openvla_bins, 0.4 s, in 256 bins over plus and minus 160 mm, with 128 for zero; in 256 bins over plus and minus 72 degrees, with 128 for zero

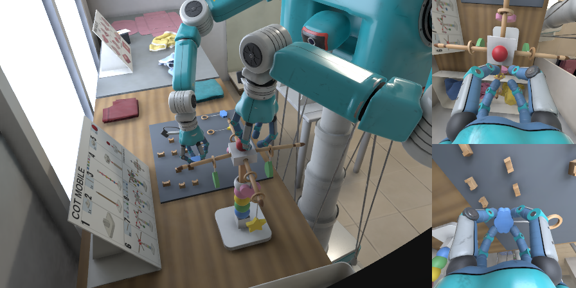R -65 48 1057, 17 82 55, 79 -44 42, 33, tips 0 -23 122, 23 0 122, 0 23 122, -25 0 122. L 79 -9 680, -3 72 70, 46 -61 65, 24, tips 0 19 123, 18 0 123, 0 -19 123, -18 0 123. Base. Camera 771, -6 -78 -62

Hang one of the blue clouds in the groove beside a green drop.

142 105 132 125 178 142 37 128 128 128 128 128 128 128 128 128 128 128 128 124 75 192 141 112 125 49 128 128 128 128 128 128 128 128 128 128 128 128 128 128 128
